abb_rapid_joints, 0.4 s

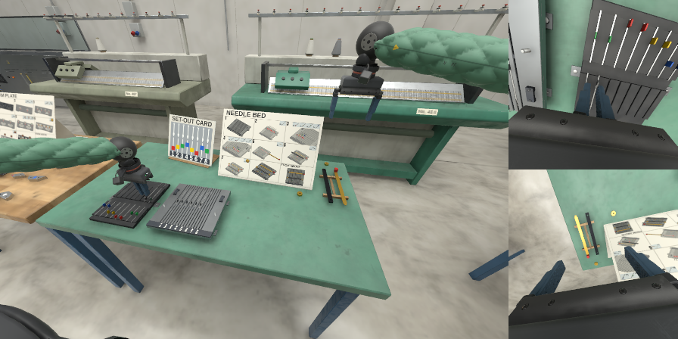R joints 108 41 -92 95 -76 98 -125, 802 -183 370, 0 0 -100, 0 100 0, 110. L joints -22 100 5 116 91 -70 28, 580 583 64, 0 -1 -100, 0 100 -1, 12. Torso joints 666. Base. Head 12 37. Camera 146 22 589, 78 16 -60, 20 -98 0
T_ROB_R: MoveAbsJ [108.1,41.1,-91.9,95.3,-75.7,98.4,-124.9], vmax, fine, tool0;
T_ROB_R: g_MoveTo 110.0;
T_ROB_L: MoveAbsJ [-21.7,100.2,4.9,116.4,91.3,-70.1,28.4], vmax, fine, tool0;
T_ROB_L: g_MoveTo 11.8;
Set_torso [665.8];
Set_base [0.0,0.0,0.0];
Set_head [11.6,36.6];

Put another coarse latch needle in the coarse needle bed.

T_ROB_R: MoveAbsJ [108.2,41.1,-91.9,95.4,-75.7,98.5,-124.9], vmax, fine, tool0;
T_ROB_L: MoveAbsJ [-23.1,100.1,4.6,115.6,90.1,-68.9,28.1], vmax, fine, tool0;
Set_base [0.0,0.1,0.0];
